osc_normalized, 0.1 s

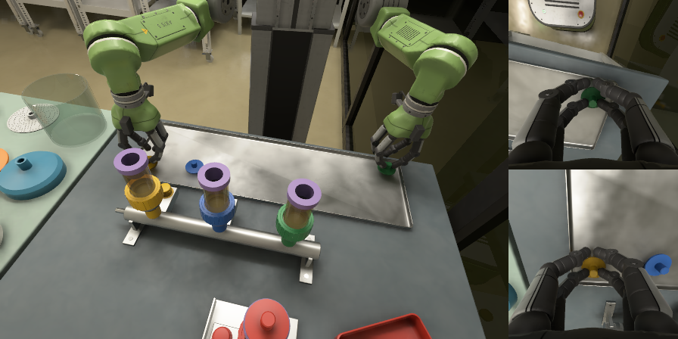R 427 -361 33, 0 0 -100, 6 100 0, 3, tips 19 -11 147, 18 8 147, -18 14 147, -18 -14 147. L 401 227 33, 1 1 -100, -4 100 1, 2, tips 19 6 147, 18 -12 146, -18 -14 147, -18 14 147. Base. Camera 879 -109 518, -65 1 -76, -4 100 4

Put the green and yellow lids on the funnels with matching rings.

[0.000, 0.000, 0.000, 0.000, 0.000, 0.000, 1.00, 0.000, 0.000, 0.000, 0.000, 0.000, 0.000, 0.000, 0.000, 0.000, 0.000, 0.000, 0.000, 0.000, -0.002, 0.024, 0.000, 0.000, 0.000, 1.00, 0.000, 0.000, 0.000, 0.000, 0.007, 0.000, 0.000, 0.000, 0.000, 0.000, 0.000, 0.000, 0.000, 0.000, 0.000]
